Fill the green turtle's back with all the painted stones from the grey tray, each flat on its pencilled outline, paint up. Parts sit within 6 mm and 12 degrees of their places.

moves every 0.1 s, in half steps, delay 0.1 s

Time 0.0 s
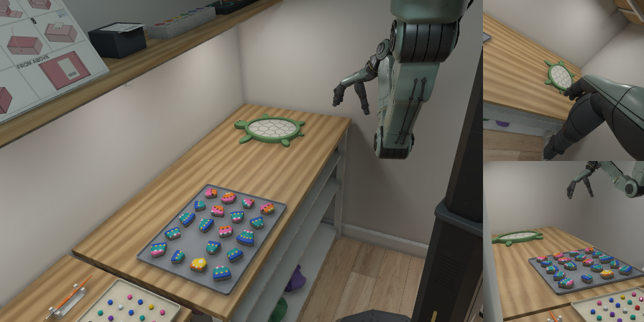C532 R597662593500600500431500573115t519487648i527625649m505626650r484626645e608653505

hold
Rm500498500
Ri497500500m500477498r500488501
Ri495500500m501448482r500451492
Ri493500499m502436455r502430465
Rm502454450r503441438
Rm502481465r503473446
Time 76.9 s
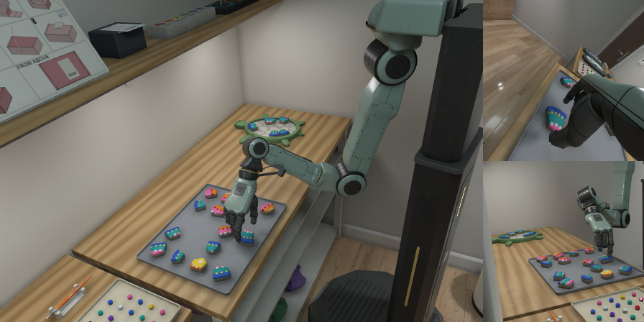C532 R490710480499600498447498415045t520512648i520600650m508553589r487548579e579691514

R500530500t500505500i500495500
R500522500t500504500i500495500
R500514500t500504500i500495500
Rt500504500i500495500
Rt500504500i500495500
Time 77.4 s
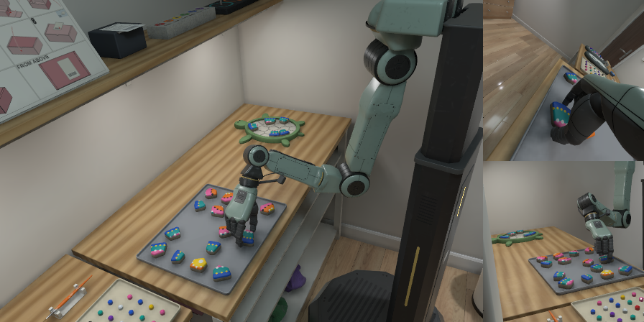C532 R490715480499600498447498415035t520519648i520593650m508553589r487548579e581692515

Rt500504500i500495500
Rt500501500i500498500
Rt501507499i501493499m500500498r500500498
Rt501513498i502487498m500499496r500500496
Rt501515498i502485497
R500494500t501516498i502484497m500500496r500500496
R500484500m500500496r500500497
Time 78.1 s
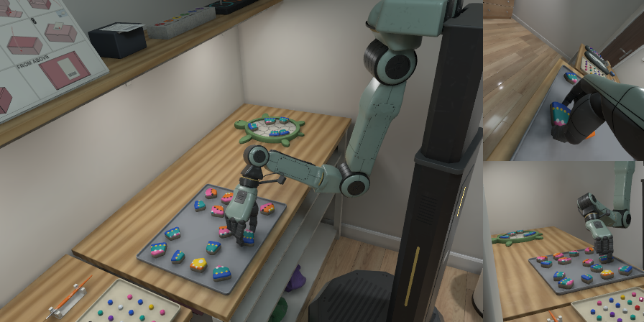C532 R490715480499600498447498415031t520521648i520589650m508552585r487548575e581692515

R500470500m500500496r500500497
R500460504500502500500m500500496r500501497
R502458518500506500500
R504462538500510500500m500500496r500501497
R506472562498516500500
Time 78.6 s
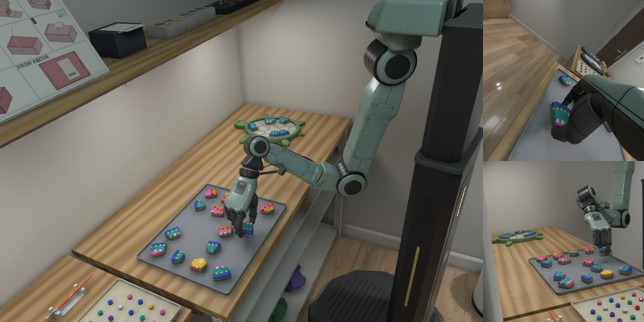C532 R491706485499600498444498417031t520521649i520589650m508552579r487549570e579691515

R506480582498522500500m500501497r500501498
R508488604498528502500
R508492622498532502500m500502499r500502499
R509494628500534502500
R509494630500536502500
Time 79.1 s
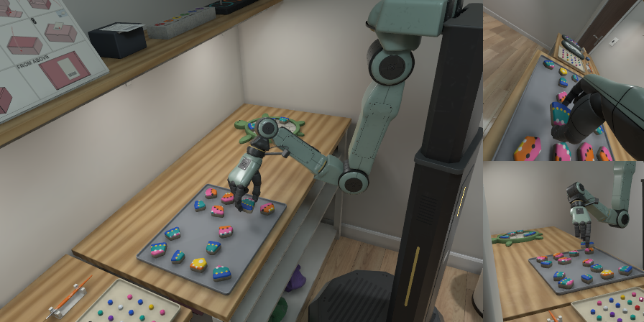C532 R493702514496600496424495435032t520521649i520589650m508554576r487551568e585692520

R511494630500536502500
R511496630500534502500
R509496630500534502500
R509496630500536502500
R509496630502536502500
